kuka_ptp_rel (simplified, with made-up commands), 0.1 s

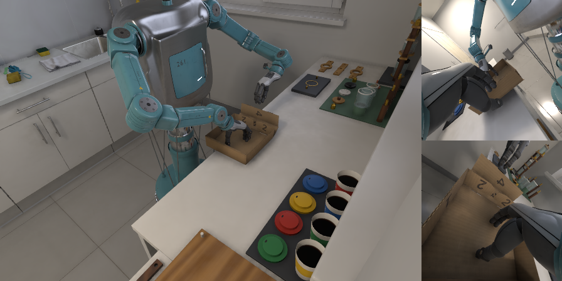R joints 69 32 -103 102 49 -33 16, 397 -26 15, 1 1 -100, 36 93 1, 71, tips 15 2 124, 21 88 125, 4 88 125. L joints 20 51 -27 102 107 -70 -76, 372 200 100, -1 -36 -93, 2 93 -36, 29, tips 15 -25 124, 21 -68 125, 4 -69 125. Torso joints 328. Base. Camera 902 -749 743, -52 57 -63, 77 63 -7

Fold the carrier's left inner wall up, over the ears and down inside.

R: PTP_REL {A1 -0.03, A2 0.01, A3 0.04, A4 0.09, A5 -0.13, A6 -0.08, A7 0.10}
R: GRIP(67.3)
L: PTP_REL {A1 0.64, A2 -2.08, A3 0.16, A4 -4.51, A5 1.64, A6 -1.51, A7 -3.66}
L: GRIP(29.5)
